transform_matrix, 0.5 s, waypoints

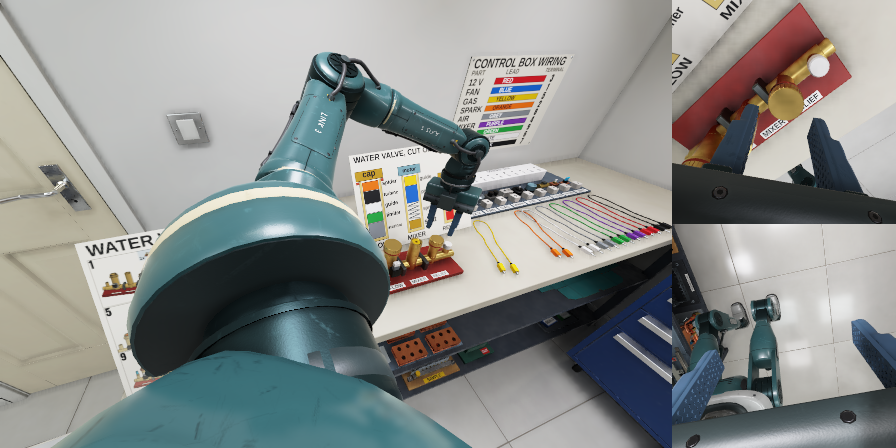R 308 -280 368, 0 0 -100, 0 -100 0, 110. L 468 444 148, 0 -1 -100, 58 -82 1, 43. Base. Head 71 38. Camera 58 81 532, 26 74 -62, 95 -33 0
right matrix: 1.000 0.000 0.000 0.308 0.000 -1.000 0.001 -0.280 0.000 -0.001 -1.000 0.368; gripper: 0.110
left matrix: 0.818 0.575 0.001 0.468 0.575 -0.818 -0.009 0.444 -0.004 0.008 -1.000 0.148; gripper: 0.043
base: 0.000 0.000 0.000
head: 1.238 0.667

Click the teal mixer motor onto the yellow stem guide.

right matrix: 1.000 0.000 0.000 0.309 0.000 -1.000 0.001 -0.280 0.000 -0.001 -1.000 0.368
left matrix: 0.343 0.939 -0.006 0.434 0.939 -0.343 -0.005 0.456 -0.006 -0.004 -1.000 0.186
